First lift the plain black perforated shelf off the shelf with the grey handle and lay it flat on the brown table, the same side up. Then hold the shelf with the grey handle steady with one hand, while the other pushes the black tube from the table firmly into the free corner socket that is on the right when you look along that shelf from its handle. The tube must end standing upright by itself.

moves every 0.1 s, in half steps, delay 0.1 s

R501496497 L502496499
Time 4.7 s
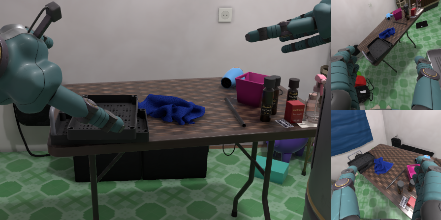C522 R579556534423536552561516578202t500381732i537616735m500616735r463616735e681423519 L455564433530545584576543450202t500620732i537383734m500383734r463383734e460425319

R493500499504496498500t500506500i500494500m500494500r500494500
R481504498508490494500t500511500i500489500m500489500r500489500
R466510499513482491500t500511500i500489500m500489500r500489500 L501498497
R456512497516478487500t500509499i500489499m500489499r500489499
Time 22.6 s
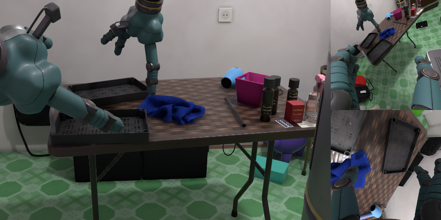C522 R474594579478592532443461572202t500384733i537661709m500616735r463662708e557432507 L455564433530545584576543450202t500620732i537383734m500383734r463383734e460425318

Rt500497499
R504498498498504501500t500507500m500496500 L504496503t500495500i500505500m500505500r500505500
R510498497496512502500t500512500m500490500 L504498507498500501500t500489500i500511500m500511500r500511500
R516496496494520505500t500511500m500489500 L504500512t500488500i500512500m500512500r500512500
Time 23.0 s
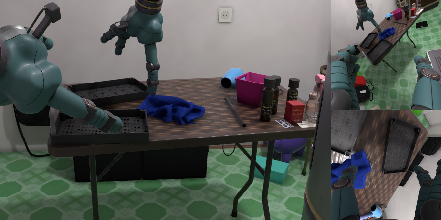C522 R474594578479592532444461574199t500386733i537664706m500613735r463664707e557432507 L455564433530545584576543450201t500616732i537387735m500387735r463387735e460425318

R521496496493528508500t500508499m500490499 L503500514498498501500t500490500i500511500m500511500r500511500
R522496495491532509500t500506499m500490499e495498494 L502502517498498501500t500493500i500511500m500511500r500511500
R524498495489534510500t500506499m500489499 L502502517496498502500t500494500i500511500m500511500r500511500
R525496496489536510500t500506500m500488500e508500507 L503502519t500494500i500511500m500511500r500511500
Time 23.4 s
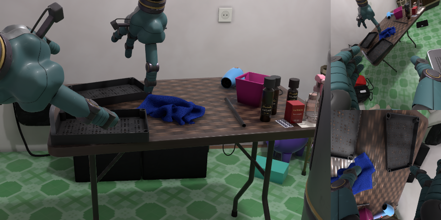C522 R478594577480593531463463585172t500397732i537664706m500598735r463664707e557430506 L455565436529547584576542450173t500604732i537403735m500403735r463403735e460425320

R527498495489536510500t500507500m500488500e510502511 L503500519496498500500t500493500i500511500m500511500r500511500
R527498495489536510500t500508500m500487500e511500508 L504502521t500492500i500511500m500511500r500511500
R527498495489536510500t500508500m500488500e515502512 L502502521496498502500t500491499i500511500m500511500r500511500
R527498495489538510500t500508500m500487500e512502510 L503504523496498502500t500491499i500511500m500511500r500511500
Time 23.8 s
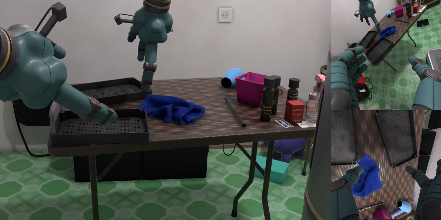C522 R482594577481594530489468594148t500406732i537664706m500582734r463664707e558428506 L455566440529549583576541450150t500595733i537417735m500417735r463417735e459425323

R526498494489538510500t500508500m500487500e515502512 L504502525t500491499i500511500m500511500r500511500
R526496494491536509500t500509500m500488500e516502514 L504504525496498500500t500490500i500512500m500512500r500512500
R527496495491536509500t500510500m500488500e513502512 L502504526496498500500t500489500i500512500m500512500r500512500
R526496494489536510500t500511500m500488500e513502512 L502502526495498503500t500489500i500512500m500512500r500512500
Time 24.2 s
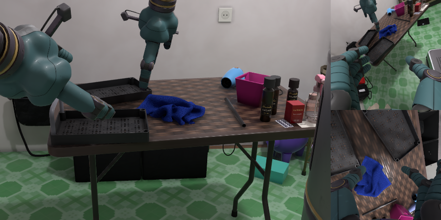C522 R487594575482594529518474595124t500415732i537664706m500567734r463664707e561426508 L455568445528551582577539450125t500584732i537431735m500431735r463431735e458426326

R526498494488536508500t500511500m500488500e513506513 L502504526495498503500t500489500i500512500m500512500r500512500
R526498494490536507500t500511500m500488500e513504512 L504504530t500489500i500512500m500512500r500512500
R526498494491536509500t500510500m500488494e513504513 L502504530496498500500t500490500i500512500m500512500r500512500
R526498494491538509500t500510500m500488486e516504514 L501504529496496500500t500488500i500512500m500512500r500512500
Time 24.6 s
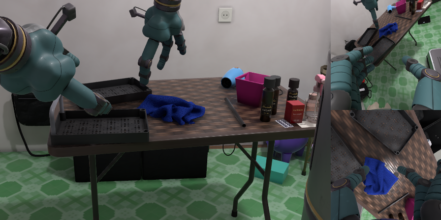C522 R492594574484595526544483588096t500427732i537664706m500552734r463664707e563425509 L455569451527553580577539449097t500571732i537446735m500446735r463446735e457426330

R527496495491538509500t500511500m500488479e514502511 L502504530495496503500t500488500i500511500m500511500r500511500
R526496494491536509500t500512500m500489483e515504512 L504506530495498503500t500488500i500506500m500506500r500506500
R525498492490536507500t500512500m500490491 L504504530496498502500t500488500i500504500m500504500r500504500
R524498495490538507500t500512496m500491497 L502504530496498502500t500488500
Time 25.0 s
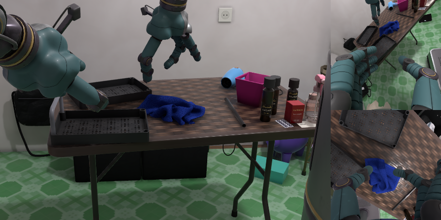C522 R497594573484596525567491574066t500440732i537664706m500534712r463664707e566423510 L455571457525556579577537449072t500558732i537457735m500457735r463457735e457426335

R524498495490538507500t500512488e516506514 L501504529495496503500t500488500
R526498494491536509500t500511484m500495500 L501504529494498501500t500493499i500504499m500504499r500504499
R526498494491536509500t500512480e516504514 L503504528494498501500t500499500i500500499m500500499r500500499
R527498495492538506500t500511486m500498500e513506513 L502504530t500497500i500499500m500499500r500499500
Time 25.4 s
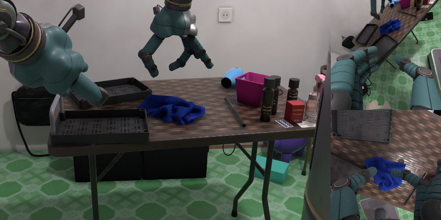C522 R502595572485596523585500553042t500457719i537664706m500526711r463664707e569422511 L455573463524559577578535448057t500546732i537460734m500460734r463460734e456427340

R524496495492538506500t500509493e513504512 L502504530496498502500t500498500
R526498494492538506500t500506498e515504512 L501506529496496502500
R526498494492538506500t500505501 L501504529495496503500
R526496494492538506500t500504501 L503504528
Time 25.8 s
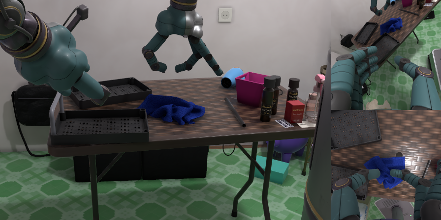C522 R507595571487597521596507527030t500468707i537664706m500525711r463664707e572420512 L455575469523561576579534449058t500545732i537459734m500459734r463459734e456427345

R524496495492538506500i500500501m500498499e517504512 L502504530496498500500
R526496494492538506500t500504498i500495505m500494497r500497502 L501506529496498500500
R526498494492538506500t500501500i500500501m500499500r500500499 L502504530495498503500
R526498494492538506500t500504498i500496503m500495498r500497503e514506511 L504504530495498503500
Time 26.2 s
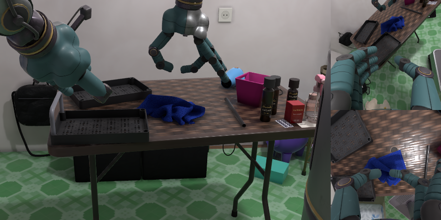C522 R511595570488597519599513499022t500472707i537662708m500522709r463662709e575419514 L455577475522564574579532448058t500545732i537459735m500459735r463459735e456428351

R524496495493538504500t500501501i500502498m500503502r500503498e515506512 L501504529496496502500
R526498494493538504500i500503497e518506513 L501506529496496500500
R523496493494538505500i500506494 L501504529496498502500
R525498492492538506500i500506494 L501506529495498503500
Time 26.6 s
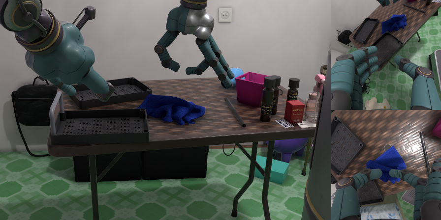C522 R516595569490598518595515471023t500473708i537660711m500524711r463664707e578418515 L455578482521566572580531449058t500545732i537459735m500459735r463459735e456429357

R524498495494538505500i500506494e511504508 L503506528495498503500
R522498495495530503500i500504496e513508512 L503502523
R513498495496516502500 L502500513498498501500
hold
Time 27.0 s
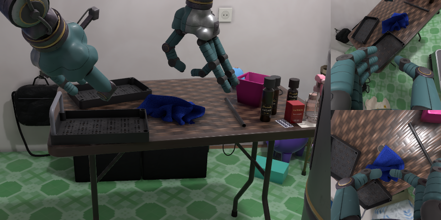C522 R521595568490598516584517449024t500473708i537658712m500524711r463664707e580417515 L455580487519568570580530448058t500545732i537459735m500459735r463459735e457429363

Ri500504496 L500496496
Ri500504496
Ri500504496
Ri500504496 L502496499
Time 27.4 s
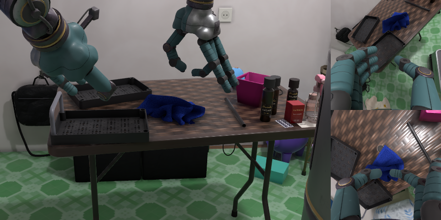C522 R521595568490598516584517448024t500473708i537655715m500524711r463664707e581417516 L454580487519569570580530449058t500545732i537459735m500459735r463459735e457429364

R499496498i500504497
Ri500505496 L504494498
Ri500507494
R501496497i500506494
Ri500506494 L501496497
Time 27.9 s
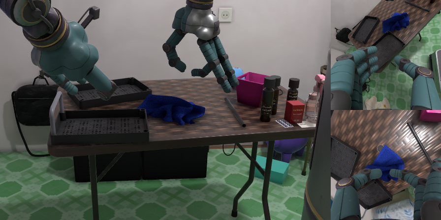C522 R520595568490598516584517448024t500473708i537657713m500524711r463664707e581417516 L455580487519569570580530449058t500545732i537459735m500459735r463459735e457428363

Ri500506494
Ri500511491 L502496499
R507496496498512501500 L502500508498500501500
R518496495495528503500i500506494 L501502520497498499500
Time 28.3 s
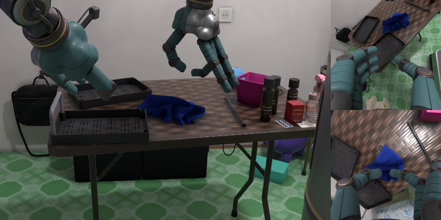C522 R520595568490598516584517448024t500473708i537659712m500524711r463664707e581417516 L455580487519569570580530449058t500545732i537459735m500459735r463459735e457428363

R524496495494538505500i500501499e510504506 L503504528496498500500
R526498494494540505500i500499501e511504508 L503504532496498500500
R525498492495540503500e514506511 L502504530495498503500
R526496494495540503500 L501504529495498503500
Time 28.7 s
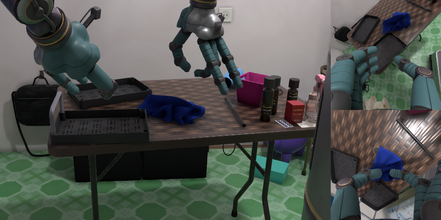C522 R524595567491599514569517430024t500473708i537665706m500524711r463664707e583416516 L455581492519570569581529449058t500545732i537459735m500459735r463459735e458429370

R526498494495540503500 L503506528495498503500
R526498494493538504500e514508511 L501506529496498502500
R522498491493538504500e515508512 L501506529496498502500
R526496494495538503500e517508512 L501504529496496502500
